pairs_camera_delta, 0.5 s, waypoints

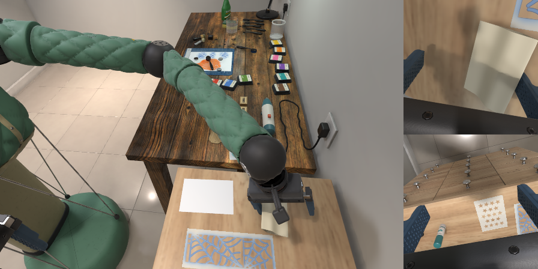R -251 205 294, 6 68 73, 14 -73 67, 110. L 206 187 570, 42 68 60, -88 14 46, 110. Camera 1456, -6 -69 -73

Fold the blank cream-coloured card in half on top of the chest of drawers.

R: position x=+0 y=+0 z=+0 rotation rx=+0.0 ry=+0.0 rz=+0.1 | L: position x=-19 y=+1 z=+6 rotation rx=+3.8 ry=-13.5 rz=+12.4
